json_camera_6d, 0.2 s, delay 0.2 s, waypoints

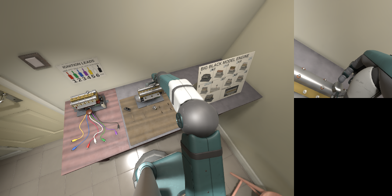R 54 -112 813, -3 49 87, -11 -87 48, 13, tips 15 28 124, 17 67 125, 6 45 80. Base. Head 71 60. Camera 1709, 0 -50 -87
{"arm": {"position": [0.054, -0.112, 0.813], "rotation": [-0.993, 0.086, -0.077, -0.113, -0.870, 0.481], "gripper": 0.013, "thumb": [0.015, 0.028, 0.124], "index": [0.017, 0.067, 0.125], "middle": [0.006, 0.045, 0.080]}, "base": [0.000, 0.000, 0.000], "head": [1.231, 1.046]}

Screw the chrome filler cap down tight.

{"arm": {"position": [0.054, -0.112, 0.813], "rotation": [-0.993, 0.088, -0.079, -0.115, -0.868, 0.482], "gripper": 0.006, "thumb": [0.000, 0.034, 0.124], "index": [0.030, 0.061, 0.125], "middle": [0.006, 0.045, 0.080]}, "base": [0.000, 0.000, 0.000], "head": [1.228, 1.046]}
